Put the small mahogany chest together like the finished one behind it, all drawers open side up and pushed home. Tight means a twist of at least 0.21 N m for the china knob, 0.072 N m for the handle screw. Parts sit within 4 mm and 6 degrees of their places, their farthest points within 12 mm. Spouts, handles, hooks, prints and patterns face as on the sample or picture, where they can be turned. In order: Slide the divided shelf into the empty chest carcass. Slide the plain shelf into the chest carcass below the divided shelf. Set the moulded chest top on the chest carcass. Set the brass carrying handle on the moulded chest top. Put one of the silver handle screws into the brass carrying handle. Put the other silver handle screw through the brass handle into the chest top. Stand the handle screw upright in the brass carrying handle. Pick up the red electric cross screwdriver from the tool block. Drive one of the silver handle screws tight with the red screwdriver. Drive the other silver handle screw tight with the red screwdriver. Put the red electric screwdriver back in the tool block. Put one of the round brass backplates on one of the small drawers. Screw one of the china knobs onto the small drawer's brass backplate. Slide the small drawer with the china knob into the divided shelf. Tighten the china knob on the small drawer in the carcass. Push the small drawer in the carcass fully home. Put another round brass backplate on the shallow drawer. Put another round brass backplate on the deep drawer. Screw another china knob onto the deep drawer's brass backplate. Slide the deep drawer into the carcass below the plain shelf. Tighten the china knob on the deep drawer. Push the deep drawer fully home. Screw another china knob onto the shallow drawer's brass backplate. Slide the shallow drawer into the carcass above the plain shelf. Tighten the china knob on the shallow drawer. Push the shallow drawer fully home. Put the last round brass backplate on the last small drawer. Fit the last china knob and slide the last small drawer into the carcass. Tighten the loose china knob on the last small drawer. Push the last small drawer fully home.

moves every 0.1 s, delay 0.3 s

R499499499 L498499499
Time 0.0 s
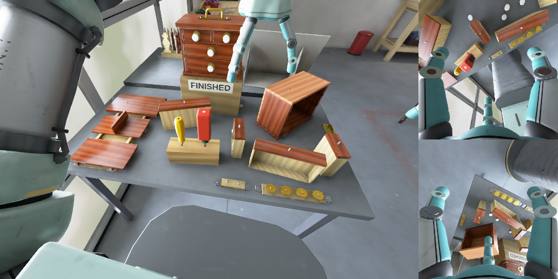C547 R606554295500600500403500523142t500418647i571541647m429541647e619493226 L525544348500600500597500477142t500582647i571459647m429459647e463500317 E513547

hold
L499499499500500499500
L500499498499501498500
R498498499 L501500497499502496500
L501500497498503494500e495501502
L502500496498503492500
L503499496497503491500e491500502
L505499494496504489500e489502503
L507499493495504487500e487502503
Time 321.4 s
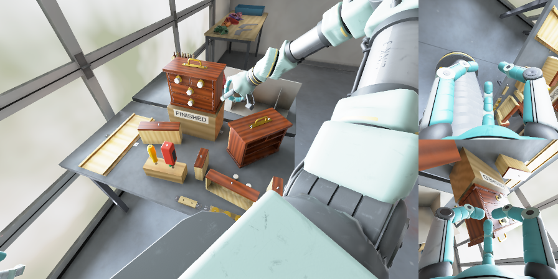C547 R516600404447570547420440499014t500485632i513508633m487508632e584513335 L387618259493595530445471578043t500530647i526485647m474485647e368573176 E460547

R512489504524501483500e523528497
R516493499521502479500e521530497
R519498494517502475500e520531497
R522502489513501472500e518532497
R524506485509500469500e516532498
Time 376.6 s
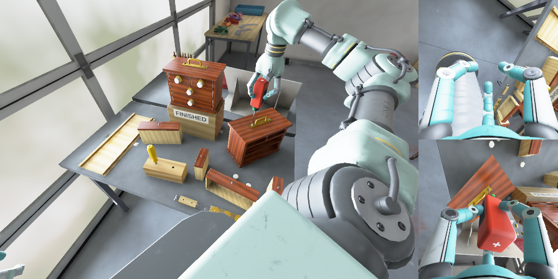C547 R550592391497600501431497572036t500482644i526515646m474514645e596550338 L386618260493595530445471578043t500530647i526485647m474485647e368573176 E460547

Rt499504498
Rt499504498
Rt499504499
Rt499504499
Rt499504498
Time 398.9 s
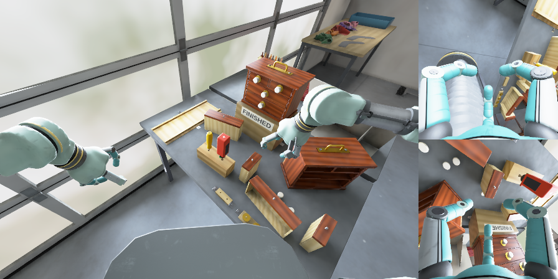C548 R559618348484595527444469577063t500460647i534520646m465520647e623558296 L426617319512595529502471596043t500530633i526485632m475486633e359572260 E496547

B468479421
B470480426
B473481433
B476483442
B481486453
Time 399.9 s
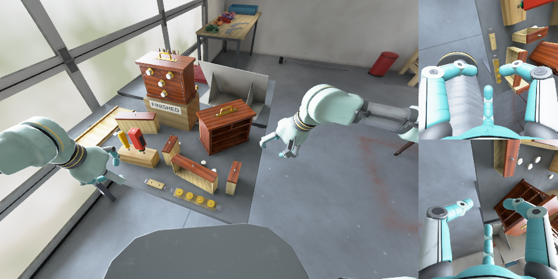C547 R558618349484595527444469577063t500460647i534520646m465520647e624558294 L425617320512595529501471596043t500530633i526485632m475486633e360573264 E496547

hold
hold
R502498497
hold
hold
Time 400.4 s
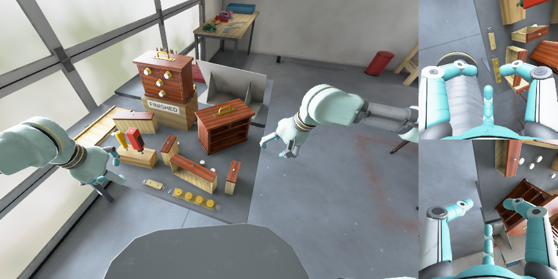C547 R559618349484595527444469577063t500460647i534520646m465520647e626558292 L426618319512595529501471596043t500530633i526485632m475486633e362573263 E496547

hold
Rt500503500i498499500m503499500 L506508502498496500500
Rt500511500i491495500m510495500 L515519504496491499500
Rt500512500i490494500m511494500 L526533509493486499500
Rt500503499i496498499m504497499 L534543512491482498500
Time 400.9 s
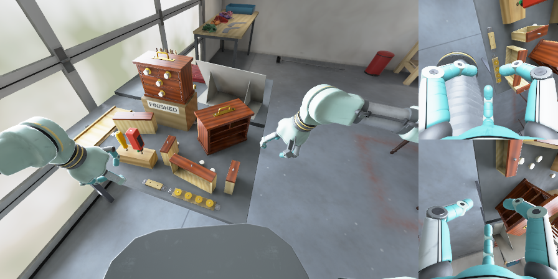C547 R559618349484595527444469577062t500461647i534520646m466520647e626558292 L426618320512595529501471596043t500530633i526485632m475486633e362573264 E496547

Rt500513495i484490494m517490493 L540550516490480499500
Rt500503499i498499499m503498499 L543554516489478499500
Rt500512496i486492495m514492494 L544555517490478500500
Rt500497502i504503503m495503503 L543556516490478500500
Rt500504499i493496498m506496498 L542556516491478501500
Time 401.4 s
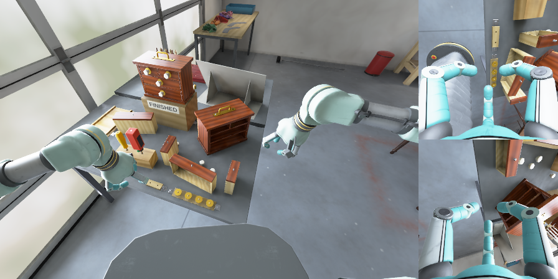C547 R559618349484595527444469577028t500477644i519511643m482510643e626558292 L439636325508598518476484596043t500530633i526485632m475486633e374585279 E496547

Rt500494503i507504504m492504504 L541557515491478502500
Ri505503502 L539555514492479502500e553536520
L534553512493481502500
Rm497502501 L526544509495485502500
L518534506496489501500
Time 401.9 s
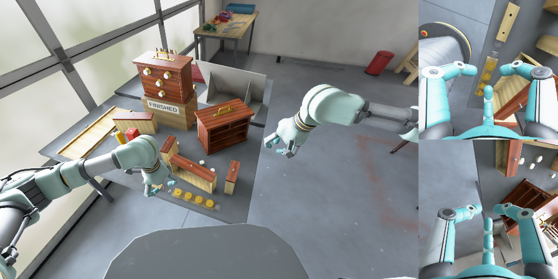C547 R559618348484595527444469577033t500474646i521512646m479512646e626558292 L458663332502600504445497583043t500530633i526485632m475486633e395599292 E496547

L509519502
L503508500
L500501499
hold
hold
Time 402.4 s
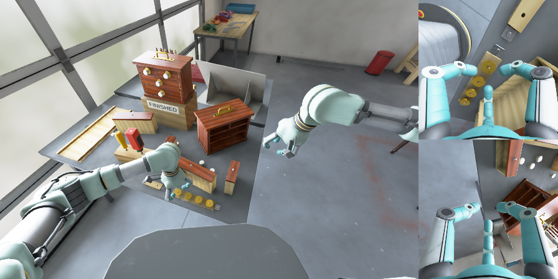C548 R559618348484595527444469577036t500474647i522513646m477513647e625558292 L464674334500600500435500576043t500530633i526485632m475486633e406607294 E496547

hold
hold
L499499500
R498498499 L498499500
hold
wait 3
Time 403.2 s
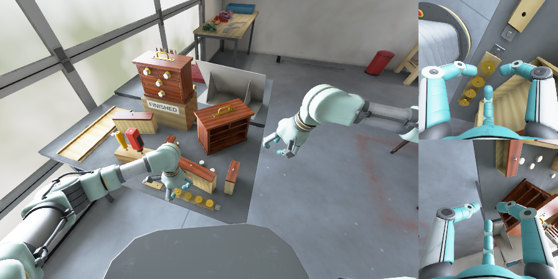C547 R559618348484595527444469577036t500474647i522513646m477513647e625558292 L464674334500600500435500576043t500530633i526485632m475486633e407607294 E496547

L498507499
L498515499
L498520499
L499518499
L499511499
hold
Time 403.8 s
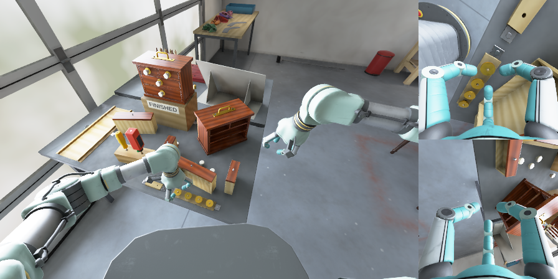C547 R558618349484595527444469577036t500474647i522513646m477513647e625558292 L464678334500600500435500576043t500530633i526485632m475486633e407609293 E496547

hold
hold
Lt500495500i496502500m504502500
L500499499t500494500
Lt500495500i496502500m505502500
Lt500496500i496503500m505503500
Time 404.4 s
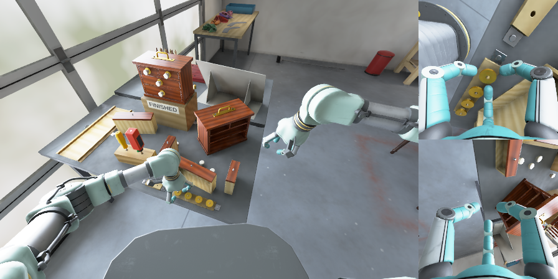C547 R558618349484595527444469577036t500474647i522513646m477513647e625558292 L464682334500600500435500576043t500530633i526485632m475486633e408611292 E496547

Li496503500m504503500
Lt500497500i496503500m504503500
Lt500497500i496502500m505503500
Lt500496500i500499500m501500500
Lt500500499i498501499m502501499
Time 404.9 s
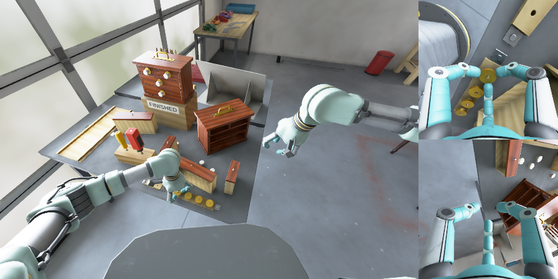C547 R558618349484595527444469577036t500474647i522513646m477513647e625558292 L464682334500600500435500576027t500522633i519489633m482490633e408611292 E496547

Lt500499498i495503497m505503497
Lt500499498m505504496
Lm505503497
Lt500497498i494503497m506503496
hold
hold
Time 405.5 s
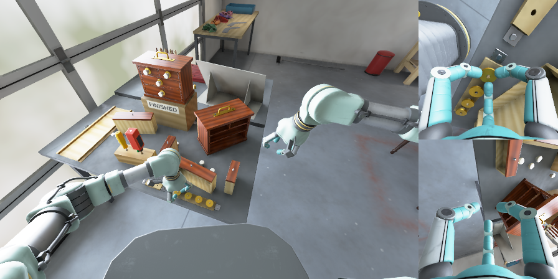C547 R558618349484595527444469577036t500474647i522513646m477513647e625558292 L464682334500600500435500576025t500521632i518490632m483490633e408611292 E496547

R507501490505503502500 L499493500
R518504480509505505500 L499486500
R536505470513505508500 L499477499
R550503464513501511500 L499471497t500498499
R561500462507497513500 L500468488500501500500
R565497460500495513500 L501466478500504500500
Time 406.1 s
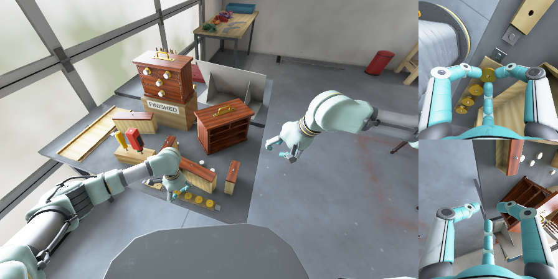C548 R564619344481592535449461577036t500474647i522513646m477513647e632560282 L464678334500600500435500576025t500521632i518490633m483490633e408609293 E496547

R565495461492497509500 L509462466500508500500
R562496460488501502500 L520458460500513500500
R558496460489502494500 L536455465499516500500
R553497460492502487500 L549454476499519500500e534478532
R544496466496498485500 L559456492499519500500e551476538
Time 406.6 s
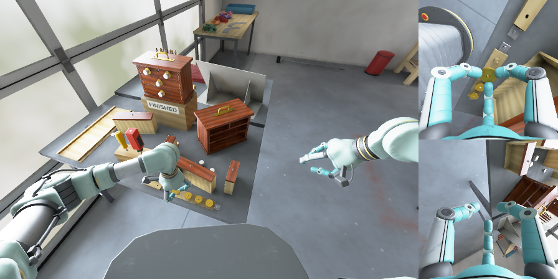C547 R589619329468588534454454576036t500474647i522513646m477513647e643556248 L466664326500600501440500580025t500521632i518490633m483491633e402602296 E496547

R533495472498496486500 L565460503499519500500e560477537
R519496483499495491500 L566466514500518500500e566479532
L567472522500517500500e569483525
R501498497 L565480531500516500500e571489517
R499498499 L563488537500514500500
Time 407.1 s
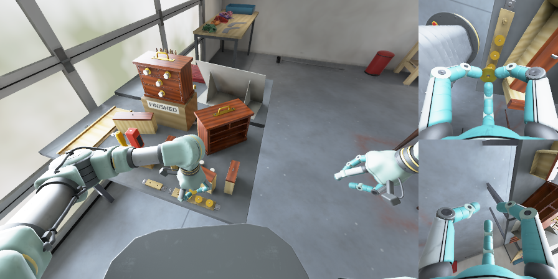C547 R607618315483595527446468577036t500474647i522513646m477513647e644552234 L490647322500600500464500593025t500521632i518490633m483491633e421593310 E496547

L558496542500512500500
L552503544501510499500
L541508540501508499500
L529510532501506499500
L515507519
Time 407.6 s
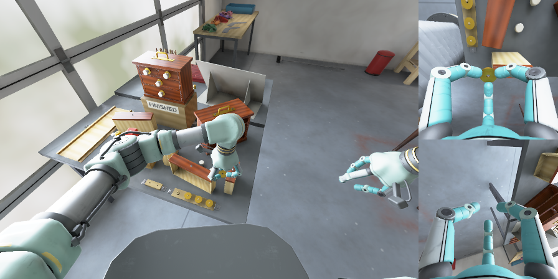C547 R608618314484595527444469577036t500474647i522513646m477513647e643552234 L518643340499600499485501599025t500521632i518490633m483491632e450589314 E496547

L505503509
hold
hold
hold
hold
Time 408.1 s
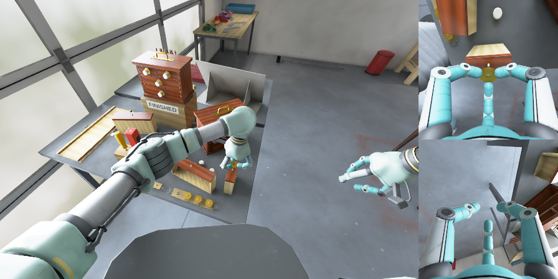C547 R608618314484595527444469577036t500474647i522513646m477513647e643552234 L524645346500600499489501599025t500521632i518490633m483491632e462589313 E496547

hold
L499508499i494504496
L498517499
L498520499
L499516498
L499509499
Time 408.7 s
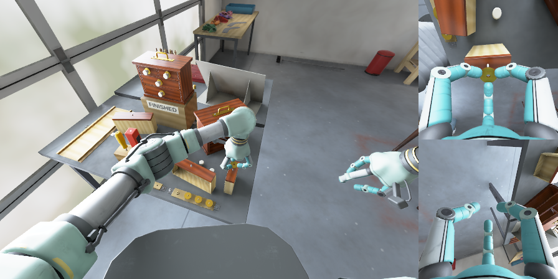C547 R608618315484595527444469577036t500474647i522513646m477513647e643552234 L524648347500600500489500599025t500521632i519490633m483491632e462591312 E496547

L499506498
L499503499
hold
L499499499
hold
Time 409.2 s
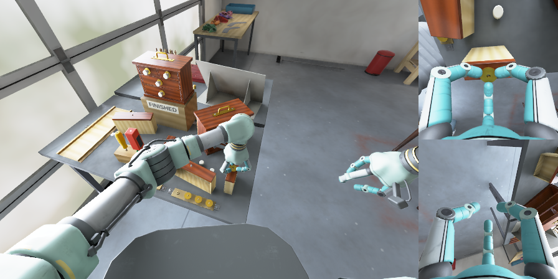C547 R608618315484595527444469577036t500474647i522513646m477513647e643552234 L524653347500600500489500599025t500521632i519490633m483491632e463593310 E496547

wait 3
L498498498
hold
hold
Lm505503498
hold
hold
L499501499
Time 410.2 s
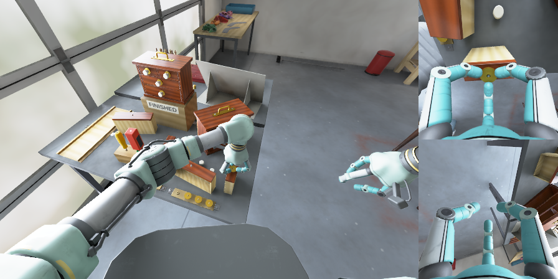C547 R608618315484595527444469577036t500474647i522513646m477513647e643552234 L524653347500600500489500599025t500521632i519490633m483491632e463594310 E496547

L499503499
L499505498
L499505498
hold
hold
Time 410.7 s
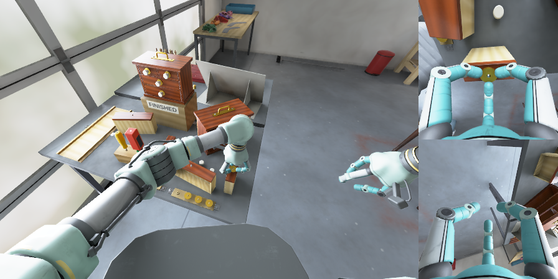C547 R608618315484595527444469577036t500474647i522513646m477513647e643552234 L524654347500600500488500599025t500522633i518490632m483491633e463594310 E496547

hold
R493491509501496498500 Lt500498499i497502498m503501498
R487483521501491496500 Lt500499500i499500500m501500500
R475476536501483494500 Lt500502500i501499500m499499500
R465474545501476492500 L498498499t500503500i503498500m497498500
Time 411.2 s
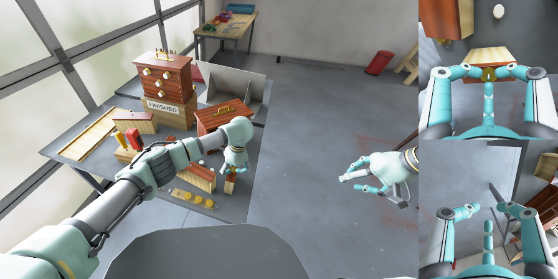C547 R608618315484595527444469577036t500474647i522513646m477513647e643552234 L524655347500600500489500599025t500522633i518491632m483491633e463595310 E496547

R454477550501470490500 L496487499t500505500i504498500m496498500
R447482551501467489500e480509586 L492474498t500507500i507496500m492495500
R441489549501464489500e473507586 L476465493502500499500t500505500i505497500
R437494546501462489500e466504583 L457464487504500498500
R434501542501461489500 L439469481506500498500i501498501
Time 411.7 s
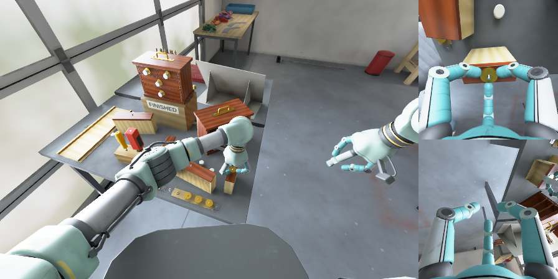C547 R593609333486596523418476552036t500474647i522513646m477513647e640556261 L523652346500600500488500599035t500527633i522488632m479488633e462593311 E496547

R432506539500461489500 L430471479506500498500
R432512537500461490500 L428474478506500498500i500499500e421493497
R433518534500460491500 L427476478505500498500e422494490
R434523531500460492500 L428478477505500498500
R434527528499460492500 L428478477505500498500
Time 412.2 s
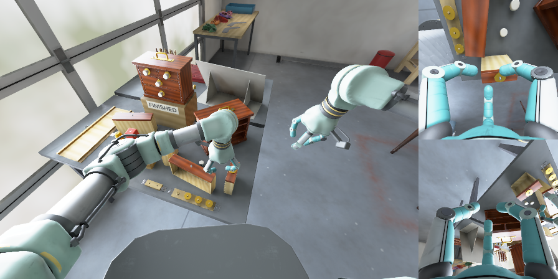C548 R570610350490598517401489505036t500474647i522513646m477513647e624559294 L504641341503600507488493599044t500530633i525485633m474485633e433590313 E496547

R434531524499461493500 L428478477505500498500
R435536521499462493500 L428478477505500498500e428492466
R437541517499463494500 L427479478505500498500
R439545513498463494500 L428480478505500498500
R443549509498465495500 L428479478506500498500
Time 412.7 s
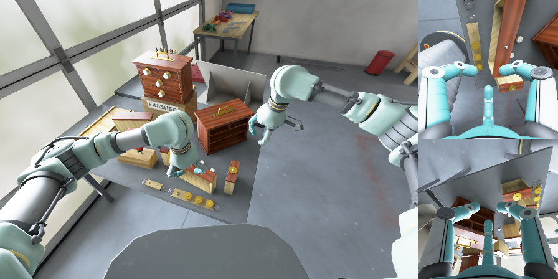C548 R540622363494599509416500445036t500474647i522513646m477513647e599568314 L472631332506598516488485598044t500530633i525485632m474485633e401586304 E496547

R447554505498466496500 L429479478506500498500
R452558499498469497500 L432479479506500498500
R457562495498471498500 L437481481505500498500
R465563490499475498500 L448483484505500498500e463487443
R472562487499479499500 L461487488e473489455
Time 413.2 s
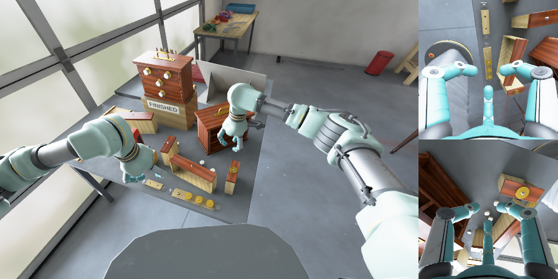C548 R519641368498600504450502413036t500474647i522513646m477513647e573582321 L445623324510597524487478597044t500530633i525485632m474485633e374581281 E496547

R480553486499484499500 L478491492e487495475
R487541488499489499500 L491495496501500500500e495498489
R493524492500493500500
R498511496
hold
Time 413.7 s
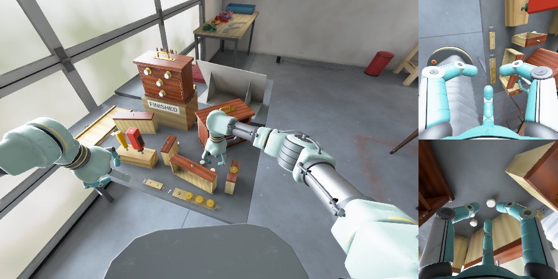C547 R506667364500600500481500402036t500474647i522513646m477513647e558596318 L427618319512595529487473595044t500530633i525485632m474485633e363576264 E496547

hold
hold
hold
hold
R502498499 L503499500
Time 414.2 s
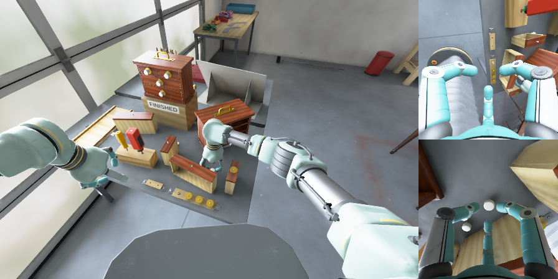C547 R504671363500600500485500401036t500474647i522513646m477513647e557598317 L426618319512595529487472595044t500530633i525485632m474485633e363576263 E496547

R503498499 L504499500
hold
R502498499
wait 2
R500507498
R500516496
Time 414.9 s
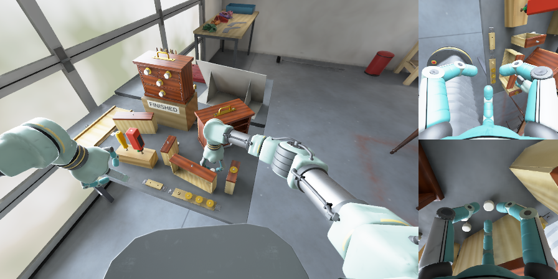C547 R505671363500600500485500401036t500474647i522513646m477513647e557598317 L427618319512595529487472595044t500530633i525485632m474485633e363576264 E496547

R500523496
R501522497
R501515498
hold
hold
R501499499
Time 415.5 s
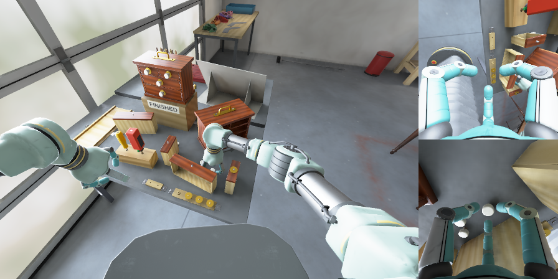C547 R504679362500600500485500401036t500474647i522513646m477513647e555602315 L427618319512595529487472595044t500530633i525485632m474485633e363576264 E496547

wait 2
Rt500508500i493496500m508496500
Rt500512500i490494500m511494500
Rt500506500i495497500m505497500
Rt500508496i489494495m511493494
Rt500518490i477487485m524486484
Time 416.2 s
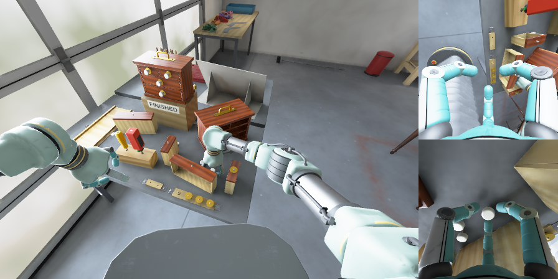C547 R504680362500600500485500401029t500478647i520511647m480511647e554602315 L427618319512595529487472595044t500530633i525485632m474485633e363576264 E496547

Rt500528482i467481473m534481472
Rt500528482i467480472m534481471
hold
Ri467480472m533480472
hold
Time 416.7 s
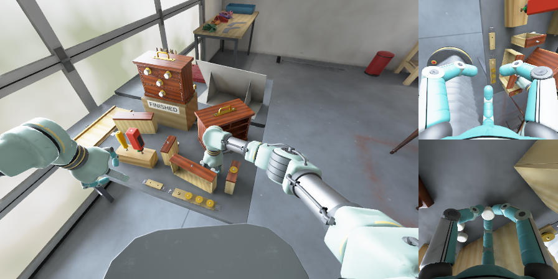C547 R504680362500600500485500401017t500484645i514509645m486509646e554602315 L427618319512595529487472595044t500530633i525485632m474485633e363576264 E496547

hold
R501489499
R501479500501499500500
R501466507503494500500
R502459513505487501500
R505451515507477500500
R509447511506468499500
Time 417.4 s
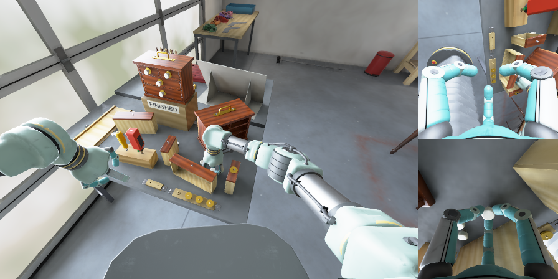C547 R504676362500600501485501401017t500484645i515509645m486509645e556600316 L427618319512595529487472595044t500530633i525485632m474485633e363576264 E496547

R512446500503462498500
R515447490500460496500
R517450479498460495500
R520452473498460495500
R523455472500460496500
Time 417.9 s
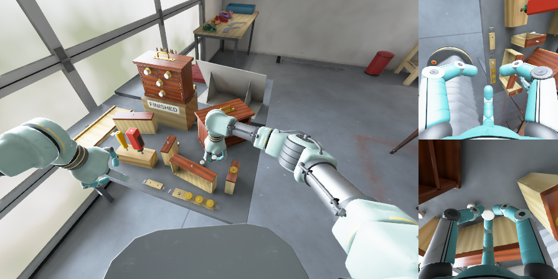C547 R507656367499600508524508403017t500484645i515509645m486509645e565590320 L427618319512595529487472595044t500530633i525485632m474485633e363576264 E496547

R527458474503460498500
R531465479506460498500
R534475481507461497500
R531493481502462496500
R525509478495464496500
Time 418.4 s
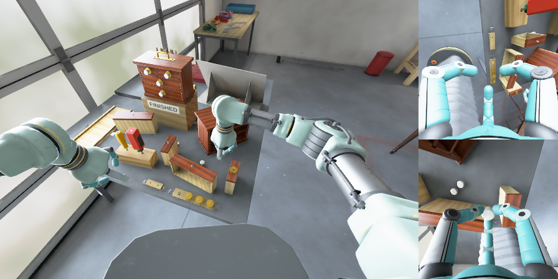C547 R515637357500600509574506433017t500484645i515509645m486509645e581581320 L427618319512595529487472595044t500530633i525485632m474485633e363576263 E496547

R514523478489471497500
R505526481487479498500
R500520487490489499500
hold
hold
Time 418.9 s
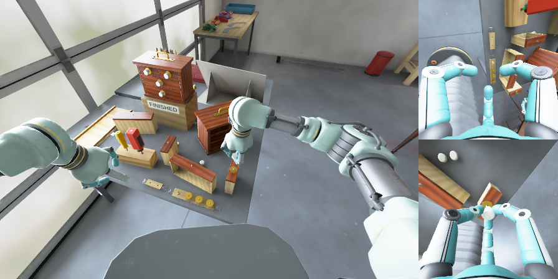C547 R525638349500600507597502478017t500484645i515509645m486509645e589585316 L427618319512595529487472595044t500530633i525485632m474485633e363576264 E496547

hold
hold
R501499499
Rm532479473
hold
hold
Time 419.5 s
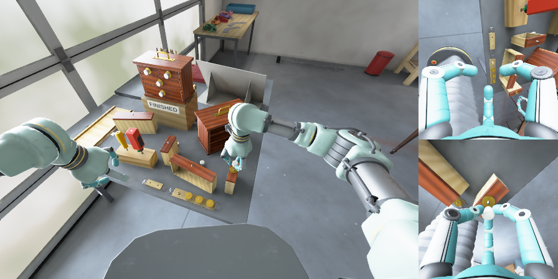C547 R525642346500600500599500484017t500484645i515509645m486509645e589586315 L427618319512595529487472595044t500530633i525485632m474485633e363576264 E496547

R501506500501499500500
R501512500
R501516500501500501500
R501513500501500501500
R500510499
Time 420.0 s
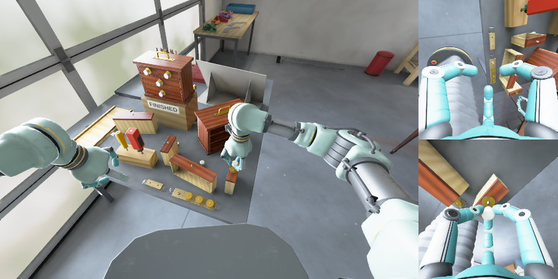C547 R525643346500600500599500485017t500484645i514509645m486508645e588587315 L427618319512595529487472595044t500530633i525485632m474485633e363576264 E496547

R500507499
hold
hold
hold
hold
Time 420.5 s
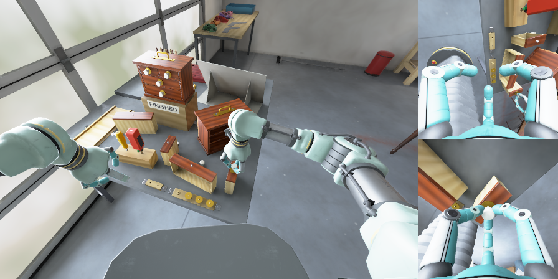C547 R525648347499600501599501485017t500484645i514509645m486508645e588591314 L427618319512595529487472595044t500530633i525485632m474485633e363576264 E496547

R501497499
R501493499
R501492499
hold
hold
hold
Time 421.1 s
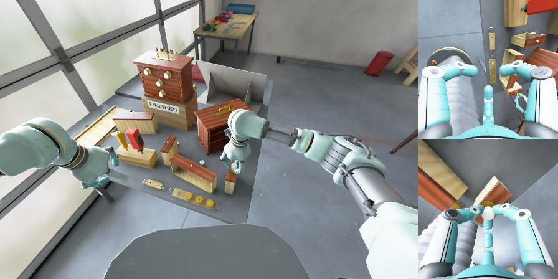C547 R525647347499600501599501485017t500484645i514509645m486508645e588590314 L427618319512595529487473595044t500530633i525485632m474485633e363576264 E496547

hold
R501498499
hold
Ri468479472
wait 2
R502502498500500502500
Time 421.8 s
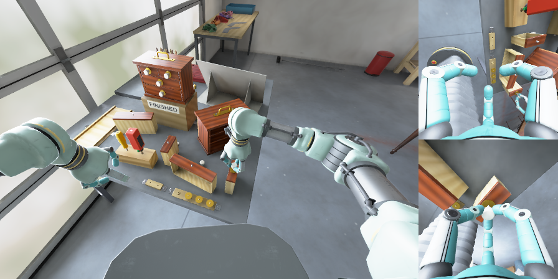C547 R525646347499600501599501485017t500484645i514509645m486508645e588589314 L427618319512595529487472595044t500530633i525485632m474485633e363576264 E496547

R503505498500500503500
R503507498
R502507499
R501505499
hold
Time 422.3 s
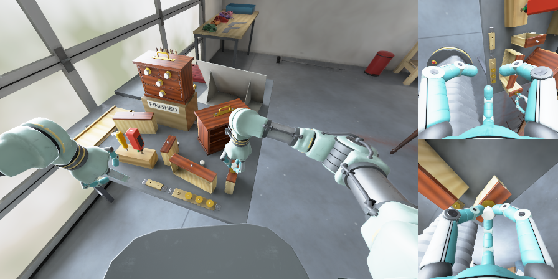C547 R525648347497600501599503485017t500484645i514508645m486508645e590591313 L427618319512595529487472595044t500530633i525485632m474485633e363576264 E496547

hold
hold
R501501499499519500500
R501501499498539501500
R501501499498555501500
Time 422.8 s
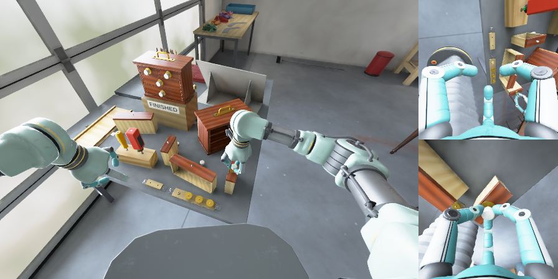C547 R525649347497600501599503485017t500483645i514508645m486508645e589591313 L427618319512595529487472595044t500530633i525485632m474485633e363576264 E496547

R501500499498557501500
R501500498499541500500
R501500499499523500500
hold
hold
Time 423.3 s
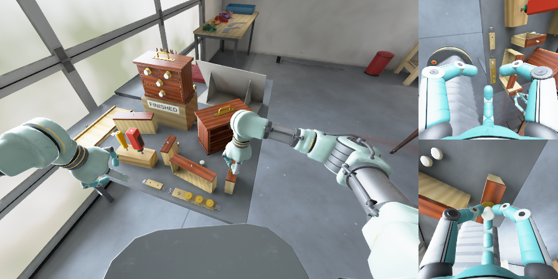C547 R525649347496600501571503430017t500483645i514508645m486508645e590589314 L427618319512595529487472595044t500530633i525485632m474485633e363576264 E496547

hold
R501500498500523500500
R501501498499545500500
R501501499498564501500
R501501499497569501500
